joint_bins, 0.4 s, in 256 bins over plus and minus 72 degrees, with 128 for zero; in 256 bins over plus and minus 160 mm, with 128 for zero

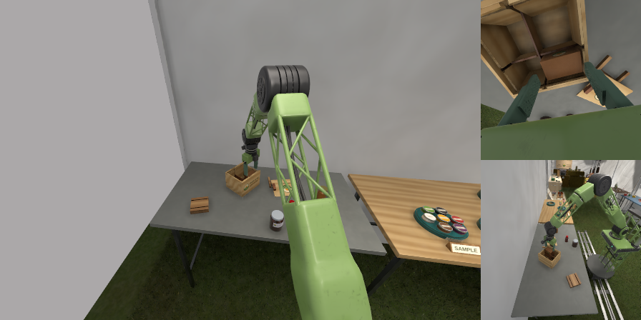R joints -13 44 92 -3 41 -35, 913 181 128, 4 -3 -100, 76 -64 5, 82. Torso joints 683. Base. Camera 29 200 775, 84 5 -54, 5 -100 0

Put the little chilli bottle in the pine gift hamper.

133 120 142 128 123 124 111 128 128 128 128
